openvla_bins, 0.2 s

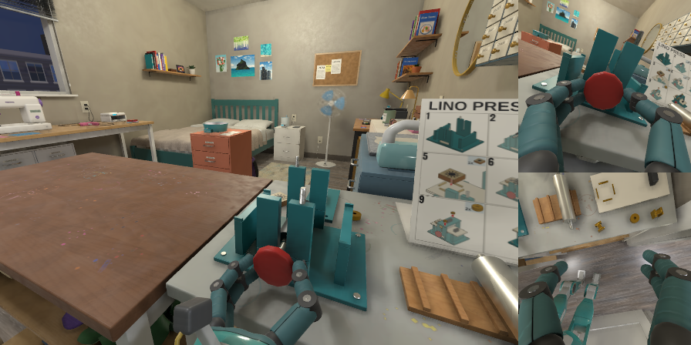R 315 71 14, 19 80 57, 84 17 -52, 108, tips 0 -63 146, 12 62 147, -12 62 147. L 18 128 284, 36 -38 85, 87 -19 -45, 53, tips 0 35 145, 12 -35 147, -12 -35 147. Base. Head 46 19. Camera 267, 0 -95 -32

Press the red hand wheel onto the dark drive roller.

158 138 145 129 123 126 187 128 131 128 128 121 128 128 121 128 127 128 126 128 128 128 118 128 132 128 128 125 128 128 125 128 128 128 128 128 128
